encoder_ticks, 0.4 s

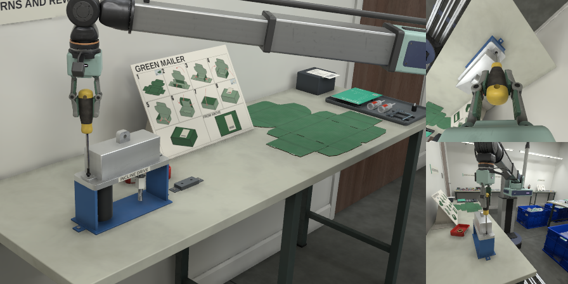R joints 39 96 274 274 0 -96 94, 826 -634 1074, 0 0 -100, 73 -68 0, 31. Torso joints 704. Camera 1678 520 1581, -69 -62 -38, -68 73 5
2495,3141,274,274,2048,954,3114,31,704

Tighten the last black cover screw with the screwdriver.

2495,3145,273,273,2048,950,3555,27,704
